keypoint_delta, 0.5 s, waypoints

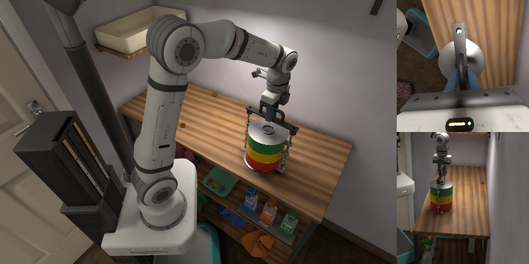R 229 558 637, 0 100 0, 70 0 72, 23. Base. Camera 810, -5 70 72, 100 7 0

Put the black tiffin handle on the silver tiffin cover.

R498511497507500508492501492 B500500500
